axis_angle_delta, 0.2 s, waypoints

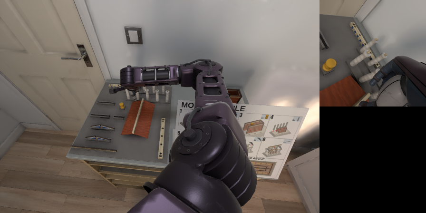R 463 -398 115, -11 -3 -99, 73 -68 -6, 18, tips 13 18 104, 13 61 105, 5 37 63, -8 34 55, -18 33 50. Base. Head -56 50. Camera 93 -68 614, 36 -53 -77, -83 -56 0

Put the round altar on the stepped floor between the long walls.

position: 4.7 2.4 -1.6; rotation: -0.59 0.16 0.79 7.6; thumb: 0.0 0.0 0.0; index: 0.0 0.0 0.0; middle: 0.0 0.0 0.0; ring: 0.0 0.0 0.0; little: 0.0 0.0 -0.1
base: 0.0 0.0 0.0
head: 0.2 0.0
